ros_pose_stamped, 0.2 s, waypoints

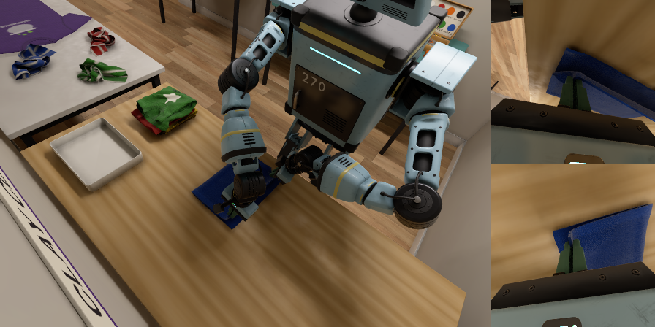R 527 8 47, 5 -19 -98, 1 -98 19, 3. L 295 0 49, 0 -49 -87, 97 23 -13, 4. Base. Camera 857 271 844, -51 -37 -78, -68 73 10
right_pose: {position: {x: 0.5274, y: 0.0078, z: 0.0465}, orientation: {x: 0.995, y: 0.007, z: 0.026, w: 0.094}}
right_gripper: {position: 0.0029}
left_pose: {position: {x: 0.2948, y: 0.0000, z: 0.0487}, orientation: {x: 0.589, y: 0.768, z: -0.201, w: 0.151}}
left_gripper: {position: 0.0036}
base: {forward: 0.0000, left: 0.0000, turn_left: 0.000}

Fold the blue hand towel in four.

right_pose: {position: {x: 0.5284, y: 0.0125, z: 0.0377}, orientation: {x: 0.994, y: 0.004, z: 0.024, w: 0.104}}
right_gripper: {position: 0.0010}
left_pose: {position: {x: 0.2956, y: 0.0057, z: 0.0385}, orientation: {x: 0.587, y: 0.766, z: -0.211, w: 0.155}}
left_gripper: {position: 0.0054}
base: {forward: 0.0000, left: -0.0001, turn_left: 0.000}
